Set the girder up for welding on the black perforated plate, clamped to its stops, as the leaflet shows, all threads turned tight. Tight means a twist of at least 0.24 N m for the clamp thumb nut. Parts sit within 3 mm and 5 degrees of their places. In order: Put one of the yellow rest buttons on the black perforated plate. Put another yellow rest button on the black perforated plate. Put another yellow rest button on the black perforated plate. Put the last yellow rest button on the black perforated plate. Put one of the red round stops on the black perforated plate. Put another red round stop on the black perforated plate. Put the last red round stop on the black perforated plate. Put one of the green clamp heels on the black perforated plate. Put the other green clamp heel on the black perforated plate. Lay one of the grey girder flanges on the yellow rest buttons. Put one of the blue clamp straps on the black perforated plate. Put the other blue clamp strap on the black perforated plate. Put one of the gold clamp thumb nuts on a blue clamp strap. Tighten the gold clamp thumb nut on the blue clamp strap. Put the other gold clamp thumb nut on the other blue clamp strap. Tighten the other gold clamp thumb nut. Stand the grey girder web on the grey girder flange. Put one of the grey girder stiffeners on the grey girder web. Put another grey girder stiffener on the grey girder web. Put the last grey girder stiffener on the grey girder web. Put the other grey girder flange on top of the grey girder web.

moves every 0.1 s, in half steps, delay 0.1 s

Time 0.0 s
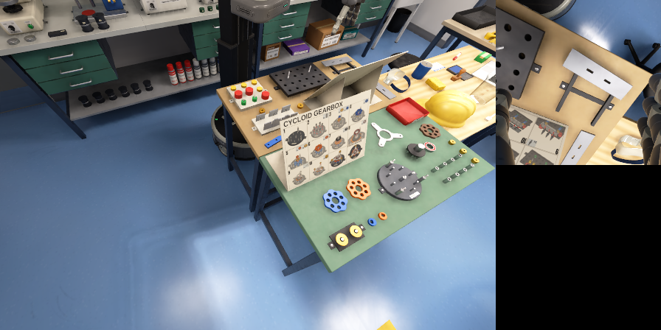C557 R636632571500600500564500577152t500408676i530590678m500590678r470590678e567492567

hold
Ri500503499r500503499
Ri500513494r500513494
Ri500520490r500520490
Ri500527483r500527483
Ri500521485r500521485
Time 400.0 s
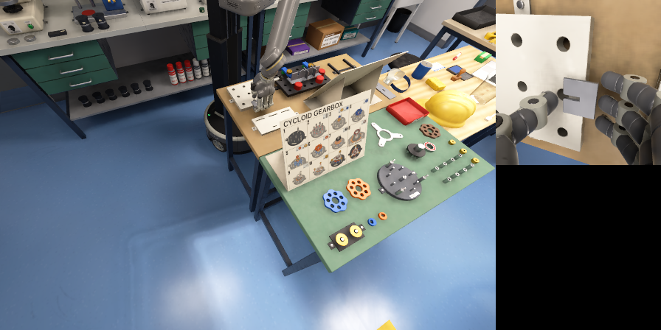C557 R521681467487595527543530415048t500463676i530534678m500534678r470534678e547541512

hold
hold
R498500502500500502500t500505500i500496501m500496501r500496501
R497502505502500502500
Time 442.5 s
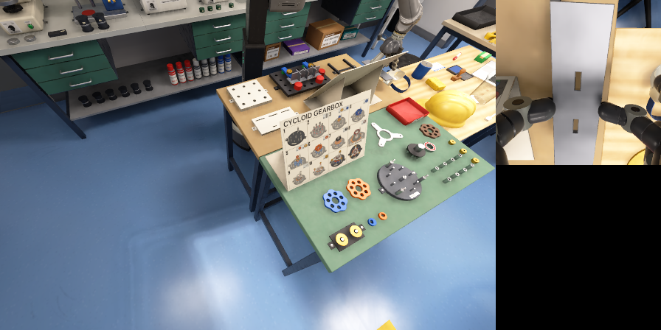C557 R700673541499600499591501540046t500463660i530595676m500532661r470606672e639535578

R424466558500528502500
R411468536500538502500
R403470515500546502500e462442526
R400472497502552502500e462450516
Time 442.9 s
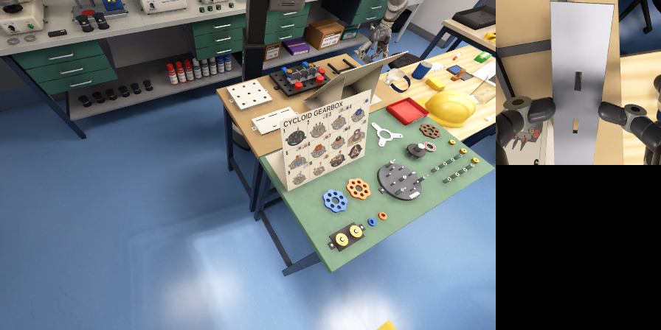C557 R681665555499600499599501517046t500463660i530595676m500532661r470606672e630516589

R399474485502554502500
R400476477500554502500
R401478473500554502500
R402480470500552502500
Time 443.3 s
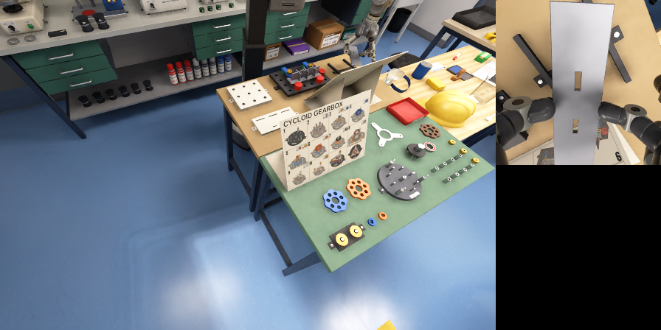C557 R659660552499600500597501476046t500463660i530595676m500532661r470606672e621507589

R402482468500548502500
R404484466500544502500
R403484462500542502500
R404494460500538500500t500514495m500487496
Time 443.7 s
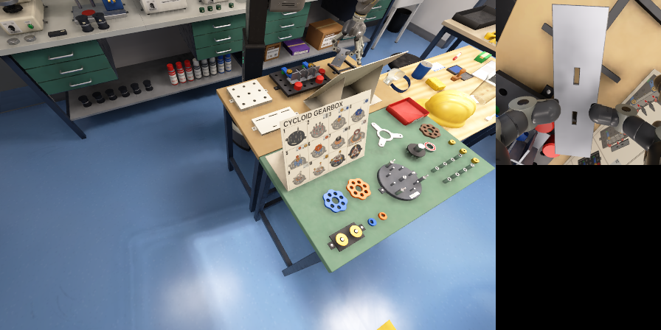C557 R638657544499600500582501443008t500477653i530595676m500509649r470606672e612500584

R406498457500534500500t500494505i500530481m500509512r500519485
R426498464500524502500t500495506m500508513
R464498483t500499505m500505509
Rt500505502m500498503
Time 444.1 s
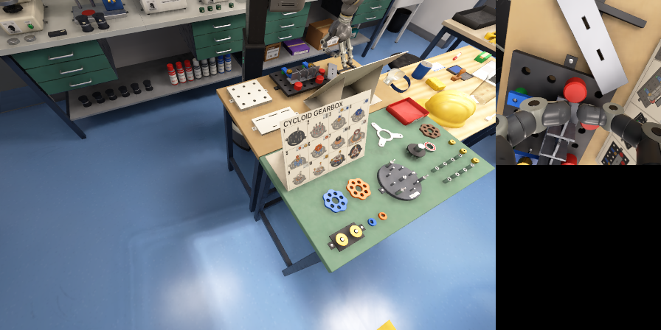C557 R620656536499600501567501426011t500478657i530620661m500512659r470620661e606498578

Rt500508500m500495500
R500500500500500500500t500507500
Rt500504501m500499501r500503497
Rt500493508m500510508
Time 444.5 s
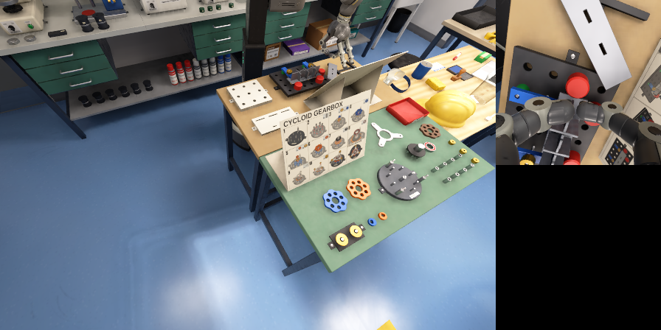C557 R620656536499600501567501426000t500485658i530624657m500507660r470622659e606498578

Rt500464521m500539521r500503497
Rt500437519m500565519
Rt500437510m500566508r500504496
Rt500454498m500541497
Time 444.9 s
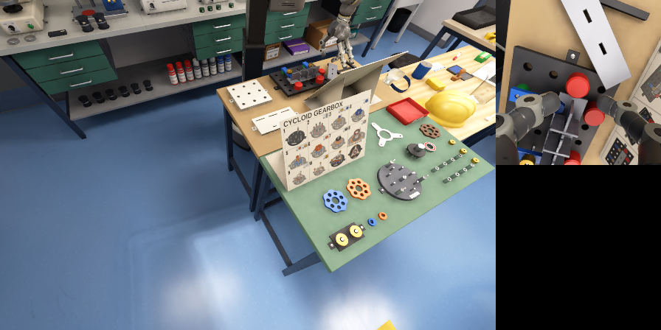C557 R620656536499600501567501426092t500443681i530624657m500558683r470622659e606498578

Rt500476495m500521495
hold
Rt500497499m500505499
R502500502500498500500t500503499m500494500r500503498
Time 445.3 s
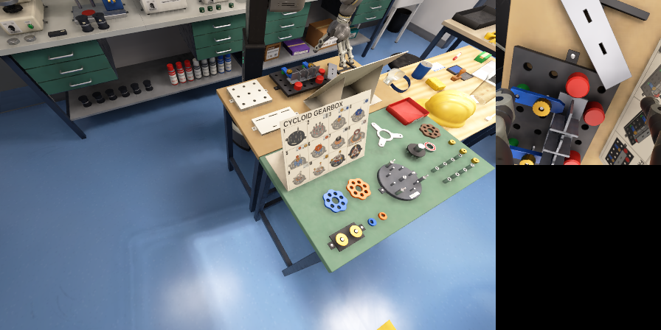C557 R620656536499600501567501426152t500410677i530624657m500589678r470622659e606498578

R509500504500492500500t500510499m500488500
R518500509498486502500t500510499m500489500
R529500515497478505500t500509499m500490499
R540500519497470507500t500507499m500490499
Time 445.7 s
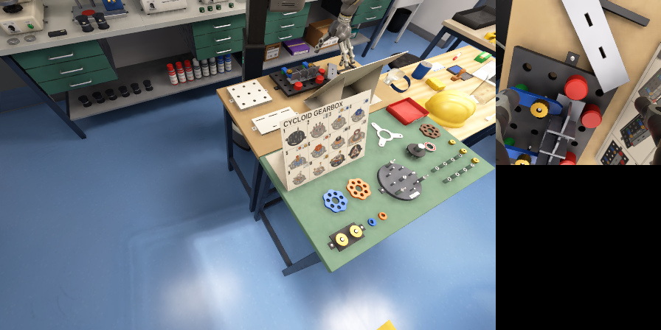C557 R622656537498600500573502432134t500420676i530624657m500577679r470624657e608499581

R547502523497462507500t500507500m500489500
R550506525497460505500t500507500m500488500
R545514524495462505500t500507500m500488500
R540526519495468505500t500508500m500488500
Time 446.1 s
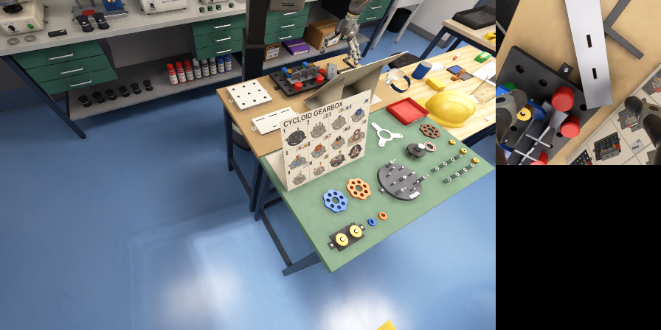C557 R633657542494600497589504455112t500428676i530624657m500563678r470625657e614502587

R531540514496476503500t500508500m500488500
R520546510498484500500t500508500m500488500
R511544506498490500500t500509500m500495500
R505538503t500509500m500495500
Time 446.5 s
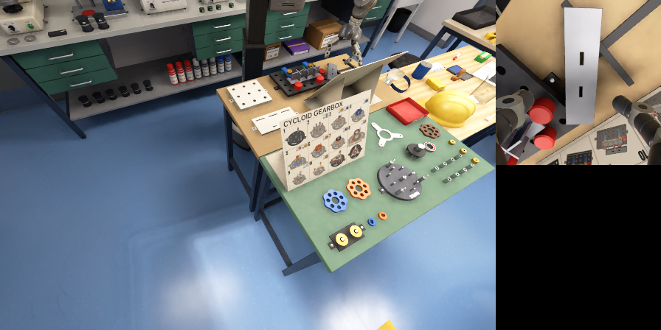C557 R639665545492599493595505470089t500437676i530624657m500549678r470625657e622509587

R502528502t500510500m500496500
R500516498t500510500
R500506500t500509500
Rt500502499m500493499r500499501
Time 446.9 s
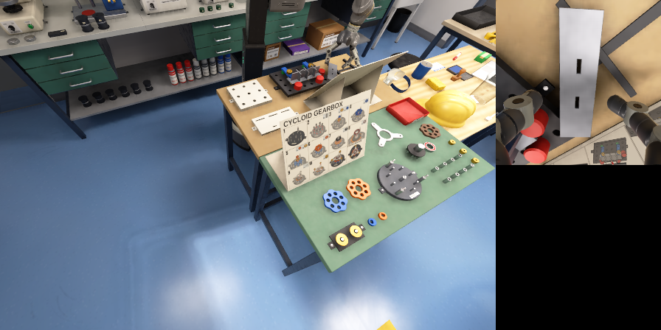C557 R639671545492599493595505471074t500447676i530624657m500545678r470625657e624511585

Rt500500499m500499500r500501500
Rt500503500m500497500r500500501
R498504498t500501500m500503500r500499500
R498516500500498500500t500502500m500499500
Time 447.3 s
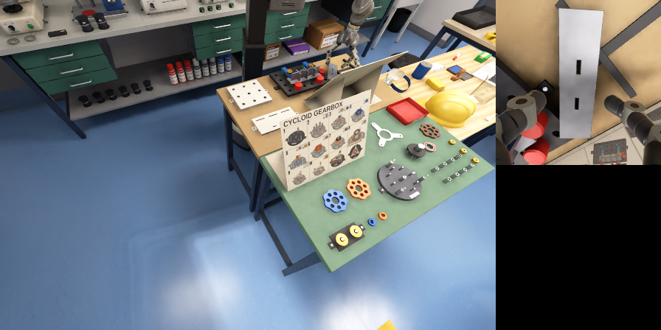C557 R639671545492599492595505471068t500450676i530624657m500542678r470624657e624512584

R498528500498498500500t500503500m500502500r500501499
R498536498
R498538498
R498532498
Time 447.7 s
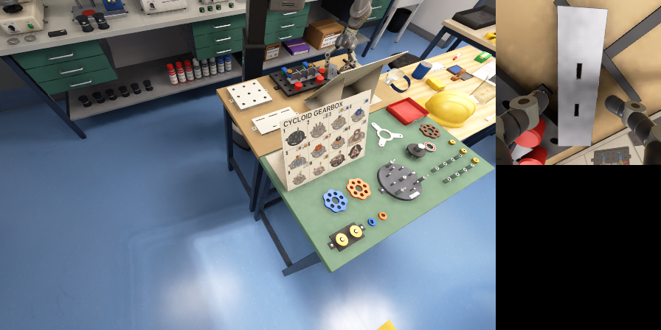C557 R639678545492599492596505471067t500453676i530624657m500543678r470625657e628517582

R498524498
R498514500
R500508500
hold
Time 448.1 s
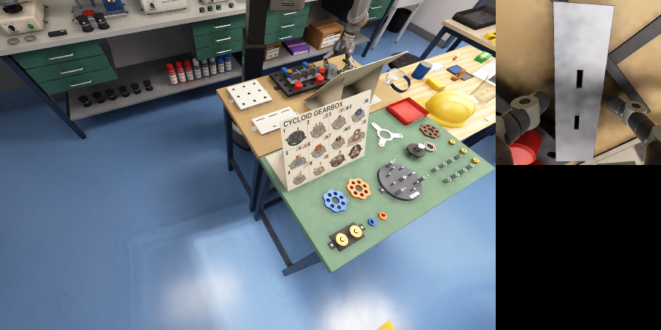C557 R638682545492599492596505471067t500453676i530624657m500543678r470625657e630520579

R500500500
hold
hold
Rt500505500m500495500
hold
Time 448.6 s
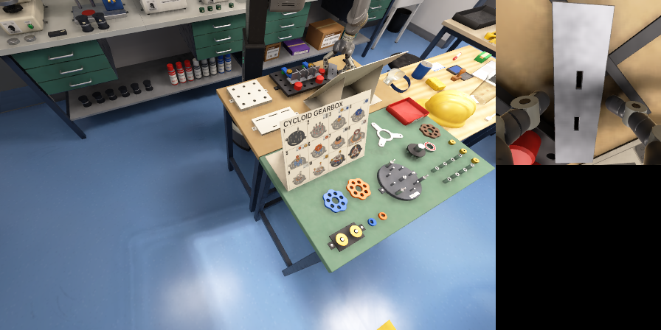C557 R638682545492599492596505471065t500454676i530624657m500543678r470625657e630520579

Rt500505500m500495500
Rt500505500m500495500
Rt500505500m500495500
Rt500505500m500495500
Rt500502500m500498500
Rt500510498i500496503m500485497r500496504
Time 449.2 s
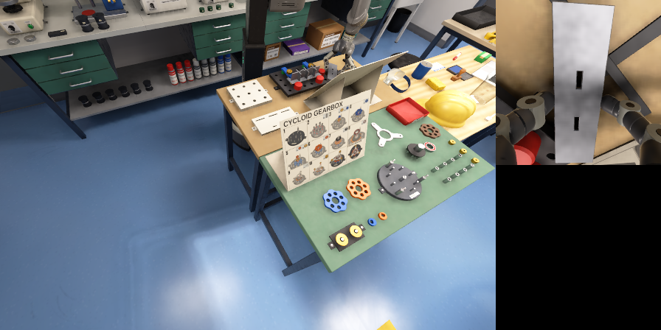C557 R638682545492599492596505471053t500460676i530624657m500537678r470625657e630520579

Rt500518496i500493506m500473492r500493506
Rt500522494i500492506m500467489r500493506
Ri500492506r500492506
R500494500t500523493i500492506m500467488r500492506
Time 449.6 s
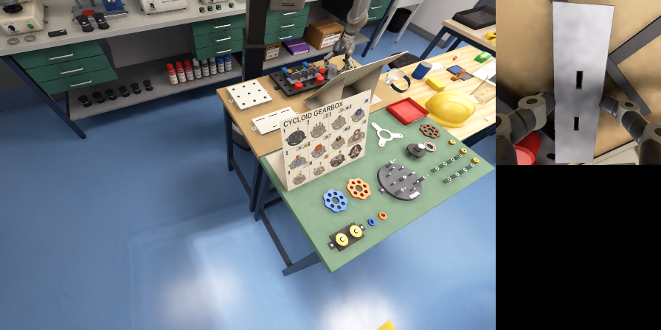C557 R638682545492599492596505471050t500462676i530617663m500535678r470618662e630520579

R500488500i500492505r500492506
R500482500i500492505r500492505
R500470500t500522494i500492505m500466488r500492505
R496442499500502500500i500492505r500492505
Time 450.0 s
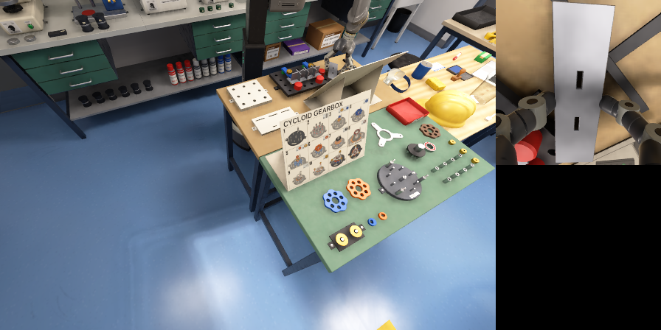C557 R638679545492599492596505471049t500462676i530606670m500535678r470607670e628517581

R484420493500508498500i500492505r500492505
R459408479502520498500i500493504r500494503
R434412464503530495500
R411436452503540493500
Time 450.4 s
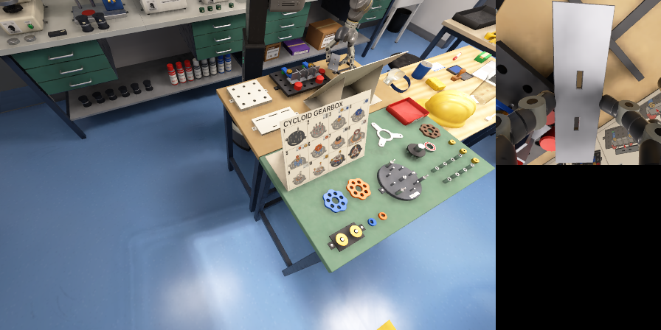C557 R630661541494600493591503459049t500462676i530597676m500535678r470599675e614503583

R396462447503548493500i500499500r500497501
R391482444503550493500e441480446
R393492444502550491500e442488442
R396500447500548492500i500498500r500498501e443494440
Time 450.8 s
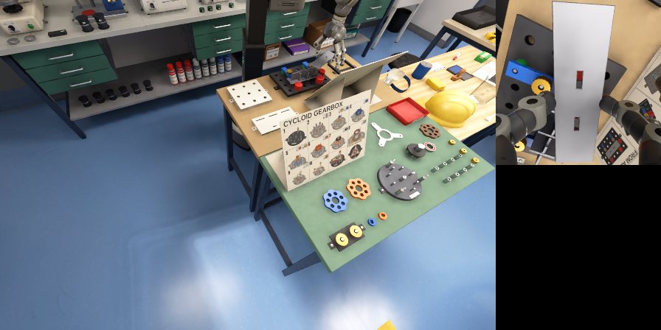C557 R607656529499600497570498428049t500462676i530596676m500535678r470596676e600497572

R401504450499546494500e446500441
R421508461499536494500e455504450
R448510474497524496500e466506464
R475506489498512498500e484504483
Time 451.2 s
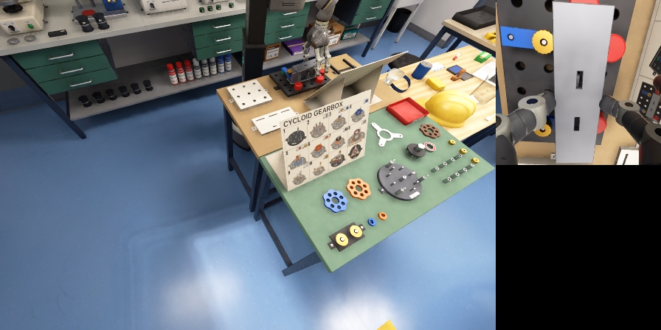C557 R590658520502600496547495412049t500462676i530594676m500535678r470594677e589497560

Re498504498
R500496502
hold
hold
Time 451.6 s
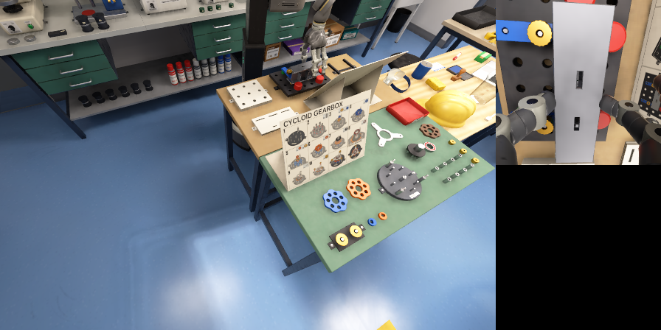C557 R589659520503600495546495411049t500462676i530594676m500535678r470594677e589498560

R500500502498500500500
R498506502496500501500
R498510502
R500512500
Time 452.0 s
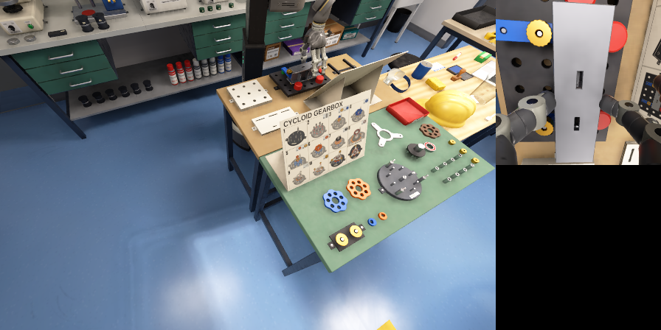C557 R589660520502600494546493411049t500462676i530594676m500535678r470594677e589498559

R502512500
R500510500
R498508502
R498504502
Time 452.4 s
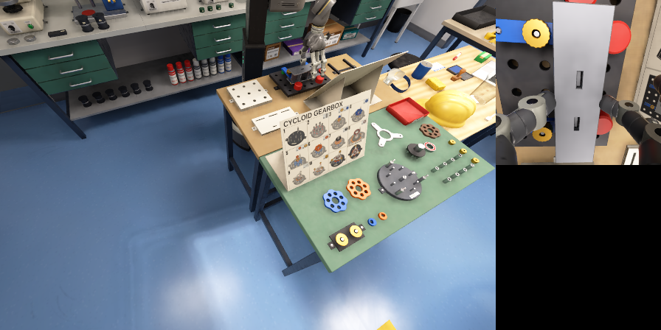C557 R589663520502600494546493411049t500462676i530594676m500535678r470594677e588500555

hold
R500498500
hold
hold
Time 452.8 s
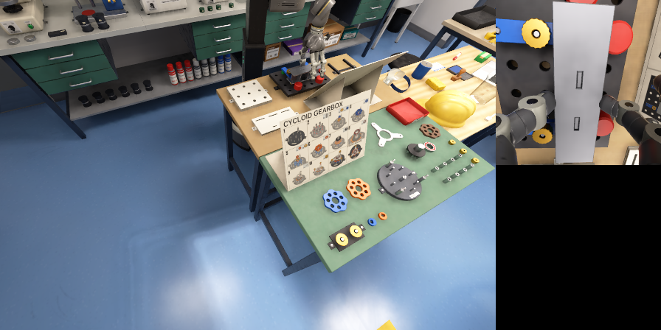C557 R589664520502600494546493411049t500462676i530594676m500535678r470594677e587500554

R500500500t500517496m500474492
Rt500506499m500491498
Rt500499500m500501500
Rt500498500m500502500
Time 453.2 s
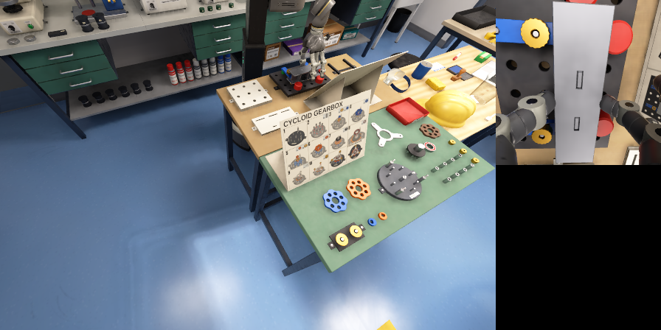C557 R589664520502600494546493411052t500461676i530594676m500536678r470594677e587501554

Rt500497500m500503500
Rt500496500m500503500
Rt500493500i500514493m500507500r500515492
Ri500517491m500505500r500517491
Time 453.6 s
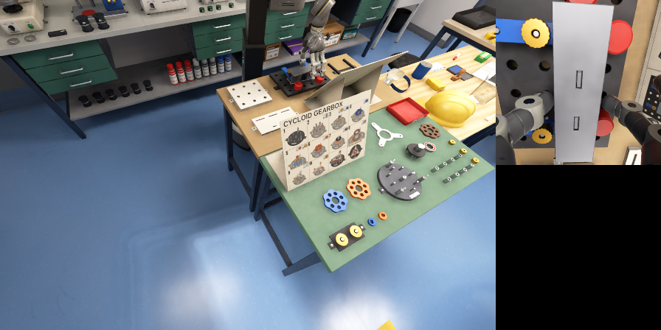C557 R589664520502600494546493411061t500457676i530597675m500540678r470598675e587500554

Rt500497500i500520488r500517490
Ri500514490r500515489
Ri500511492m500501500r500513490
R500498500i500508494r500509492
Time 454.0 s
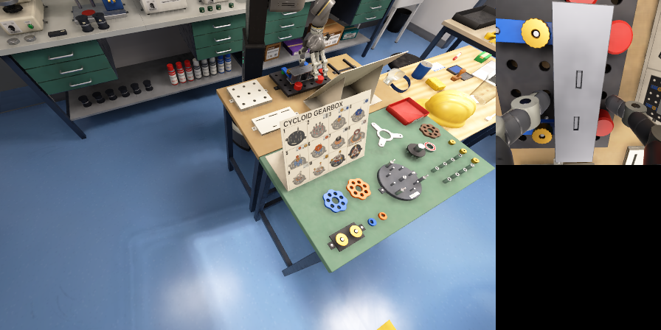C557 R589664520502600494546493411066t500454676i530618662m500543678r470619661e587500554

R500494500r500505496
R500488500i500504497
R500484502r500501499
R500474500
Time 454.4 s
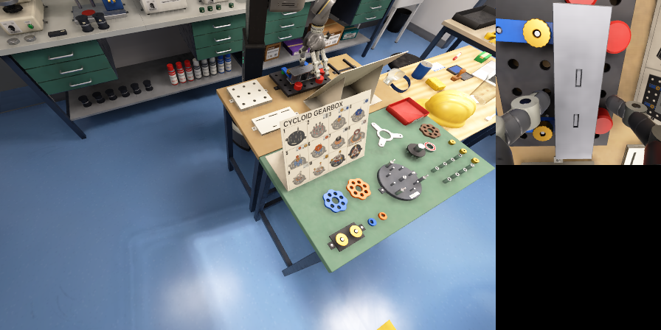C557 R589661520502600494546493412067t500454676i530625657m500544678r470625657e588499557

R500464500r500501499
R500446500r500503497
R500430500r500505496
R502412498
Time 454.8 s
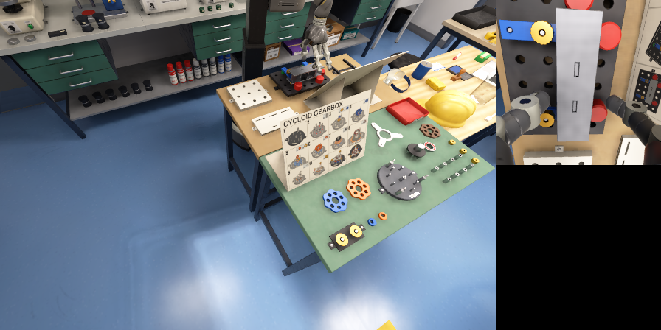C557 R589650520503600493546493412067t500454676i530625657m500544678r470623659e588492569

R503402495502500502500r500502498
R506416491505500503500
R509442484507502505500
R510478480509500504500
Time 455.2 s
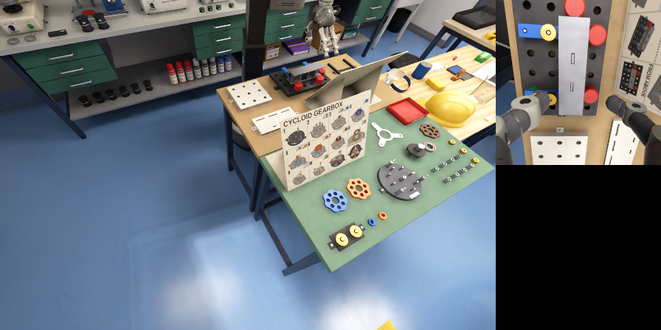C557 R590633519502600495546494411067t500454676i530625657m500544678r470625657e583486582

R510508480509500504500
R507514486
hold
hold
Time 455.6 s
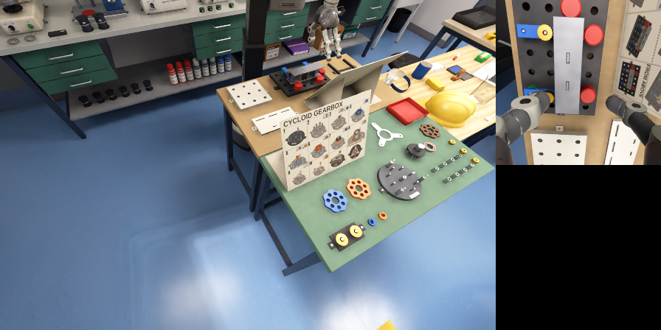C557 R592633515500600500546500411067t500454676i530625657m500544678r470625657e587488579

hold
hold
R500500500
hold
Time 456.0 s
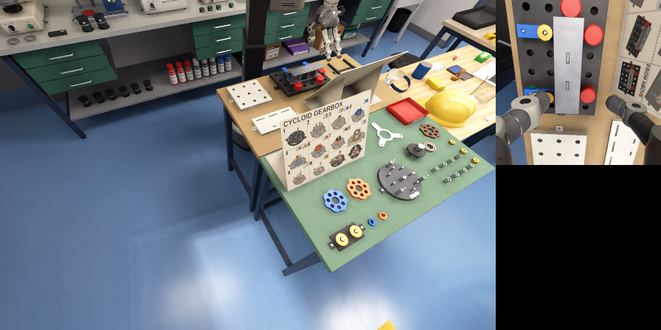C557 R592633515500600500546500411067t500454676i530625657m500544678r470625657e587488579

hold
hold
hold
hold
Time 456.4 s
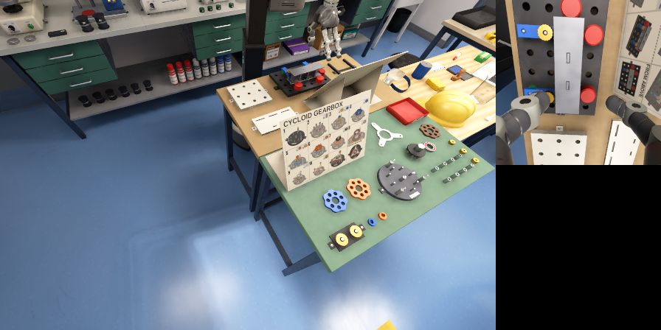C557 R592633515500600500546500411067t500454676i530625657m500544678r470625657e587488579

hold
hold
hold
hold
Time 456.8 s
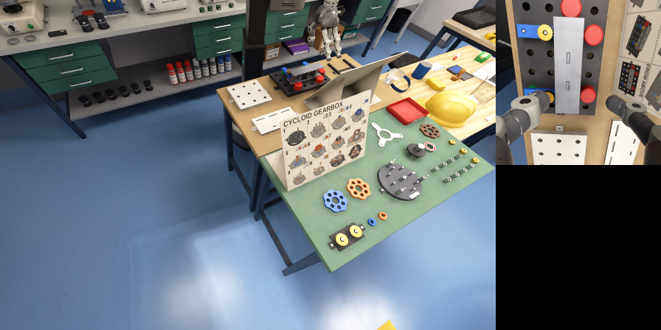C557 R592633515500600500546500411067t500454676i530625657m500544678r470625657e587488579

done
